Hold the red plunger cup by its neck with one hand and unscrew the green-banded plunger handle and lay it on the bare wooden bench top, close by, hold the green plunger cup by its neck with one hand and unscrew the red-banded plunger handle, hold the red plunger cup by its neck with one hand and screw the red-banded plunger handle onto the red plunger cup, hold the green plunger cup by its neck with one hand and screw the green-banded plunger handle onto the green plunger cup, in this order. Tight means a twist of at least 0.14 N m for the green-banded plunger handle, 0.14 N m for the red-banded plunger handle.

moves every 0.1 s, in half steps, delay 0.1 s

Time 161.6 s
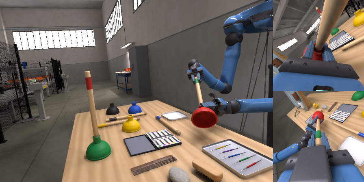C509 R590533488476543413406512532021e666558549 L572558435409484461465580549032e704559450

R502498501528452598500
R502500501529454596500
R502500501529454596500
R501500503528452598500
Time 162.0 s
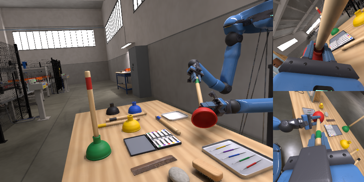C509 R590533488475543413420440493021e666558549 L571558435409484461465580549032e704559450

R499498502528452598500
R500498500529454596500
R502498501529454596500
R501500503528452598500
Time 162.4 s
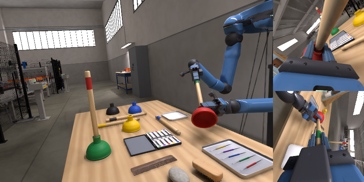C509 R590533489476543413488410459021e666558549 L571558435409484461465580549032e704559450

R501500503525456590510
R500500500516474556500
R500498500
hold
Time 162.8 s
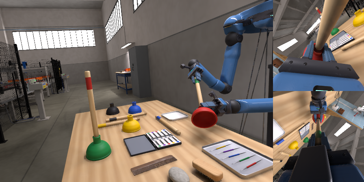C509 R590533489475543413553431451021e666558550 L571558435409484461465580549032e704559450

R500500500500500500500
hold
R502498501499504493500
R502498501489520460500
